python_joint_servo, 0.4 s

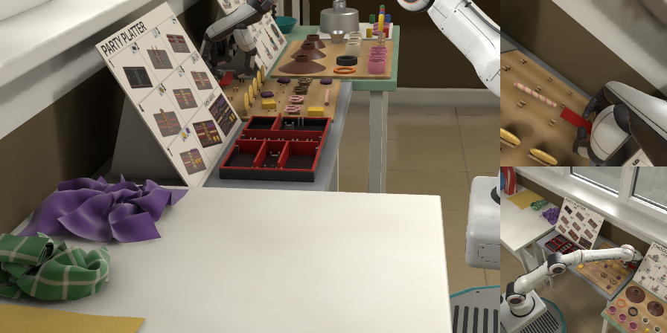R joints 30 46 50 9 65 -64, 794 -304 752, 1 1 -100, 99 12 1, 10, tips 24 43 155, 25 86 157, 9 63 92, -14 58 82, -31 58 74. Torso joints 207. Base. Camera 169 1582 1266, 27 -89 -35, -96 -28 -4
arm.servo_j([0.519, 0.796, 0.879, 0.153, 1.140, -1.116])
arm.gripper.move(0.010)
arm.move_thumb(0.024, 0.043, 0.155)
arm.move_index(0.025, 0.086, 0.157)
arm.move_middle(0.009, 0.063, 0.092)
arm.move_ring(-0.014, 0.058, 0.082)
arm.move_little(-0.031, 0.058, 0.074)
torso.move(0.207)
base.move(0.000, 0.000, 0.000)

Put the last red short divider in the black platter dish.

arm.servo_j([0.498, 0.883, 0.715, 0.054, 1.273, -1.083])
arm.gripper.move(0.000)
arm.move_thumb(0.025, 0.048, 0.154)
arm.move_index(0.026, 0.082, 0.155)
arm.move_middle(0.009, 0.064, 0.091)
arm.move_ring(-0.015, 0.060, 0.081)
arm.move_little(-0.030, 0.058, 0.074)
